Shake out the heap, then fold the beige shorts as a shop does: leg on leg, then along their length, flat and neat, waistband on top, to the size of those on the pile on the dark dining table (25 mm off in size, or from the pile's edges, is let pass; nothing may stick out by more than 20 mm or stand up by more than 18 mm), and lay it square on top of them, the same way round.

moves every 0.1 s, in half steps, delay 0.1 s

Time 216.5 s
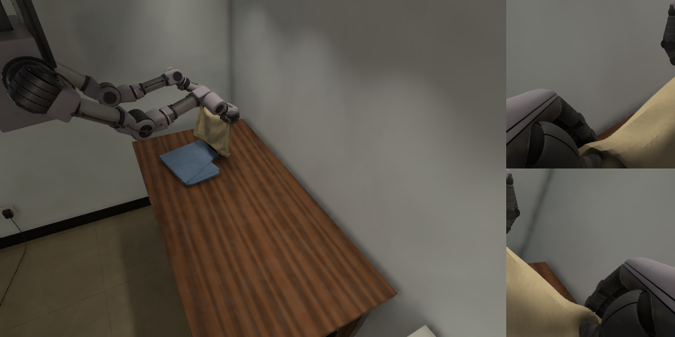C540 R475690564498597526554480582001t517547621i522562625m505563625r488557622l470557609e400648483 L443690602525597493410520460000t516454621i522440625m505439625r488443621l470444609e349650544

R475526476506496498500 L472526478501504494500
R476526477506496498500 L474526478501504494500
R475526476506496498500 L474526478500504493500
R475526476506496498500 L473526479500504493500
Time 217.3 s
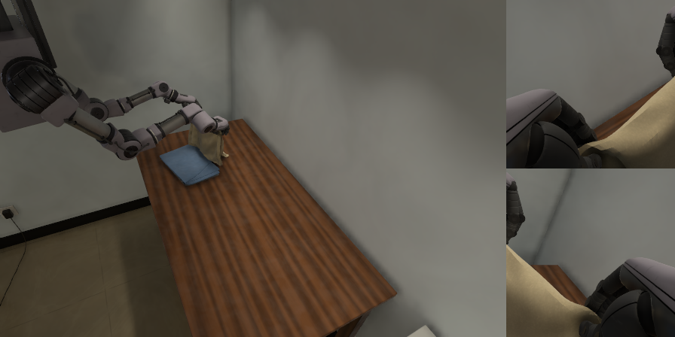C540 R464701554499594535548470583001t517547620i522563625m505563625r488557622l470557609e388663472 L431701592534594493410529467000t516454621i522440625m505439625r488443620l470444609e336664534

R473526477506496498500 L473526479502504492500
R474526478506496498500 L473526479501504494500
R474526478506498498500m500490496 L474526478501502494500
R474526478507498496500 L474528478501500494500
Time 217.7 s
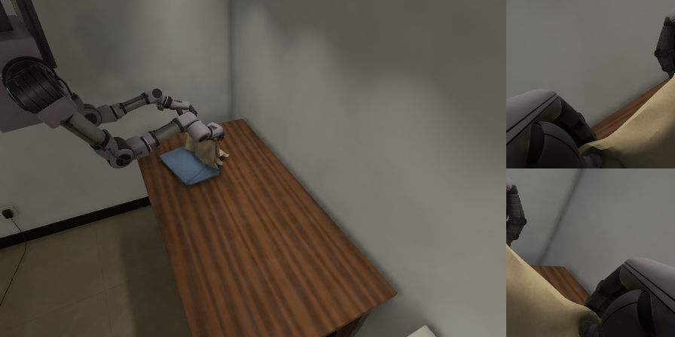C540 R457707549500592539545465582001t517547620i522563626m505563625r488557622l470557609e381669464 L425707587539592493412535470000t516454621i522440625m505439625r488443620l470444609e327670528

R476528477507498496500 L474528478501502494500
R476528477506498498500r500499500 L474528478502502492500
R476528477506500498500 L474528478502502492500
R474528478505500497500 L474528478501500494500
